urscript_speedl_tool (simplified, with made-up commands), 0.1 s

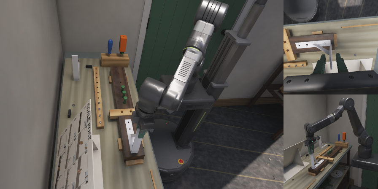R 103 641 451, -1 100 0, 21 0 -98, 28. Base. Camera 871, 12 69 71, 99 -17 0

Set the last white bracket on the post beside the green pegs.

speedl(in_tool([-0.006, -0.006, -0.168, 0.00, 0.00, 0.00]), a=5)
rq_move(190)
set_base([0.000, 0.000, 0.00])
